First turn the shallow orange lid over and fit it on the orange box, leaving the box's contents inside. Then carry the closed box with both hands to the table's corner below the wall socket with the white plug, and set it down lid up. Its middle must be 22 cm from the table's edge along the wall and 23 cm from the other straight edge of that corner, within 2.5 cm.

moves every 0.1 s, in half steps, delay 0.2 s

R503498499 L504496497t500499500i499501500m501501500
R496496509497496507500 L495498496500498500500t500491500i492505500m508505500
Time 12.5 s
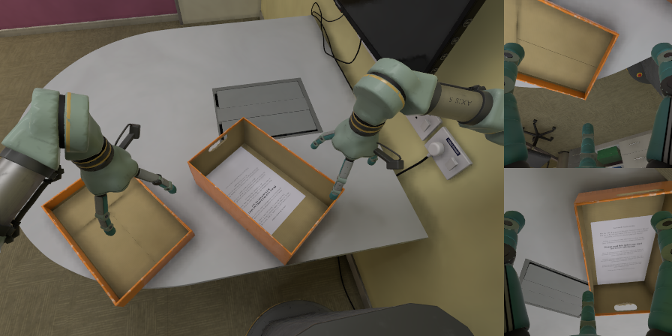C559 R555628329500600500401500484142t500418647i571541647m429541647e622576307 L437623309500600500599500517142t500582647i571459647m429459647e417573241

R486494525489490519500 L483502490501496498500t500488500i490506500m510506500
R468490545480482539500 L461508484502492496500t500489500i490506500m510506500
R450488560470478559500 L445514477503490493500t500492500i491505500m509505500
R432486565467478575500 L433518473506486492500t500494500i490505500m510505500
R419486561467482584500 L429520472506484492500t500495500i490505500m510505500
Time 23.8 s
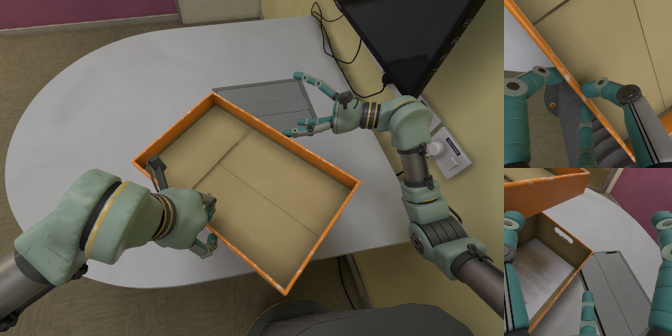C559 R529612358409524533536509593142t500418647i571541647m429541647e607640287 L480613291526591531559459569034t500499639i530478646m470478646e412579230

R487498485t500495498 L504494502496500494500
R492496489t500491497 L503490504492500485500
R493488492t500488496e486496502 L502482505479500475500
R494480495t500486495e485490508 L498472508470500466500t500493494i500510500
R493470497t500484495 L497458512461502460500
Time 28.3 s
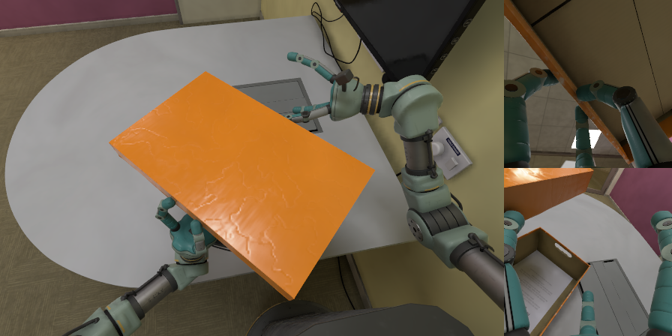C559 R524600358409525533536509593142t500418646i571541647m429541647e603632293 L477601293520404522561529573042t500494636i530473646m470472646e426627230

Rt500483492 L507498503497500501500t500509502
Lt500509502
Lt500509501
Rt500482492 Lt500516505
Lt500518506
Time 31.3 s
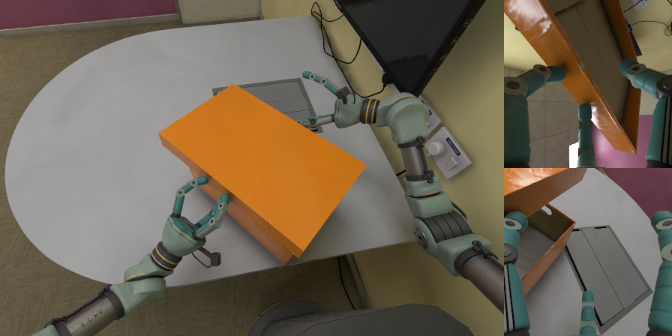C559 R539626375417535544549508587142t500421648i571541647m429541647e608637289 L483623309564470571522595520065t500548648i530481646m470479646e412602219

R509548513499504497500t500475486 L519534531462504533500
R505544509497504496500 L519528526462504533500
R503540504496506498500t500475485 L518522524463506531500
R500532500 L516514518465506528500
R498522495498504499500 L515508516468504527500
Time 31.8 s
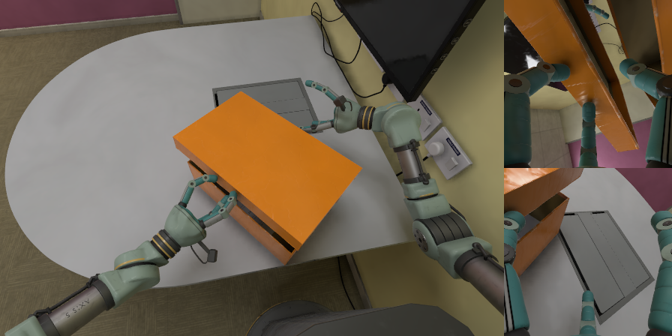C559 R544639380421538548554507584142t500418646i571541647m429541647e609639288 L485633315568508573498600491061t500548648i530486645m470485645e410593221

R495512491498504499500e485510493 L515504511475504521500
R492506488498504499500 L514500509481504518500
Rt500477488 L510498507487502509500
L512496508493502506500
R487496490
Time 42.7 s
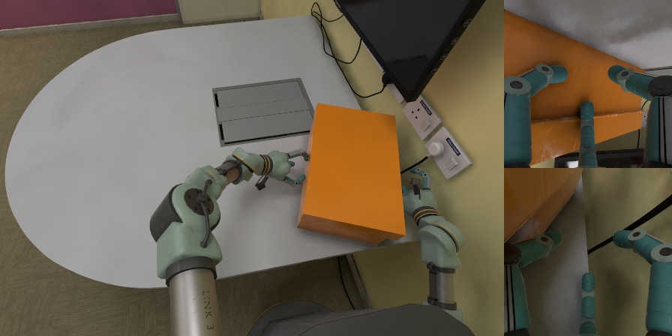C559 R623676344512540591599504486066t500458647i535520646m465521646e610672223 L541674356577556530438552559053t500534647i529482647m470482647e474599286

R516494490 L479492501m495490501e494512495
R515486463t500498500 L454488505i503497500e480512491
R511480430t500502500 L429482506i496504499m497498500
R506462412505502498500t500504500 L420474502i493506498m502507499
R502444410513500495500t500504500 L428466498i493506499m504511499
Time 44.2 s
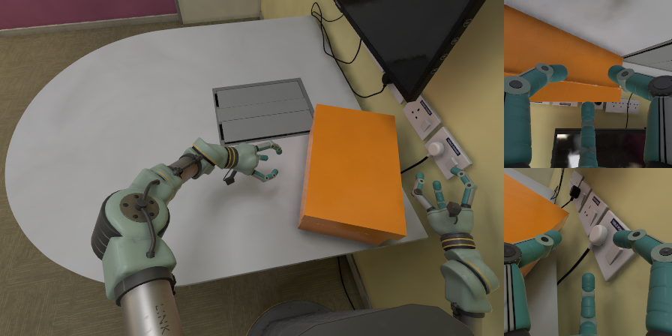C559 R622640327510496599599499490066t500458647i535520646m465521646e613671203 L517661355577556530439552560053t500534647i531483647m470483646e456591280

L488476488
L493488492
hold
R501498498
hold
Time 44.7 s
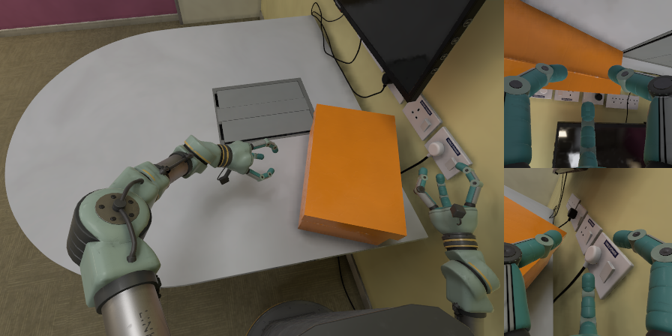C559 R620635326506486599600498493066t500458647i535520646m465521646e615671203 L514657353577556530439552560053t500534647i531483647m470483646e451586278

hold
hold
R499498497
R497498496 L499498497
hold
R499496497
L499498497
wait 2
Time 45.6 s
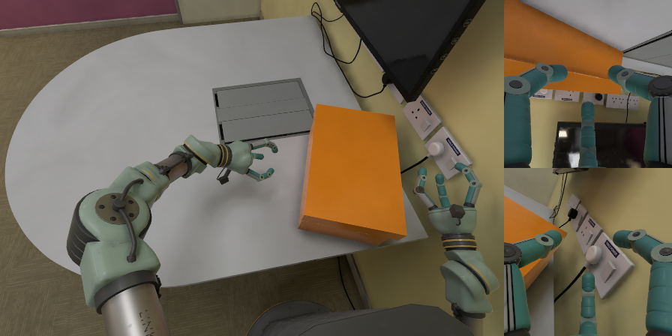C559 R619635326506486599600498493066t500458647i535520646m465521646e614671203 L514657353577556529439552560053t500534647i531483647m470483646e451586278

hold
hold
hold
hold
hold
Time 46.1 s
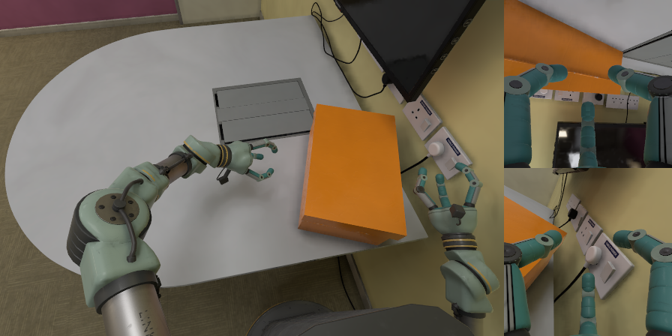C559 R619634326506486599600498493066t500458647i535520646m465521646e614671203 L514657353577556529439552560053t500534647i531483647m470483646e451586278

hold
hold
hold
hold
hold
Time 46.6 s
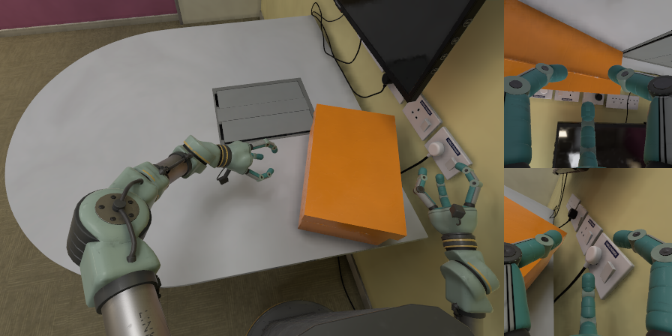C559 R619634326506486599600498493066t500458647i535520646m465521646e614671203 L514657353577556529439552560053t500534647i531483647m470483646e451586278

done
